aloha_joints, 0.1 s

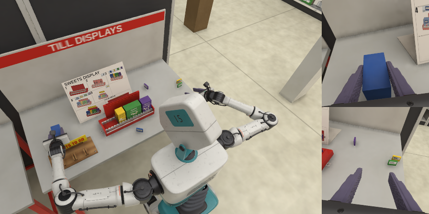R joints 103 100 -94 136 -119 53 42, 478 -379 1029, 82 5 -57, 6 -100 0, 64. L joints 94 69 -109 77 -89 15 5, 691 485 942, 86 -9 -50, -10 -99 0, 52. Torso joints 321. Base. Camera -207 366 2108, 50 -36 -79, -54 -84 5
[1.634, 1.207, -1.898, 1.347, -1.562, 0.268, 0.086, 0.41, 1.806, 1.753, -1.649, 2.371, -2.074, 0.917, 0.726, 0.50, 0.321, 0.000, 0.000, 0.000]

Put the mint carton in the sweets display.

[1.634, 1.207, -1.898, 1.347, -1.562, 0.268, 0.085, 0.29, 1.806, 1.753, -1.649, 2.371, -2.074, 0.918, 0.726, 0.50, 0.321, 0.000, 0.000, 0.000]
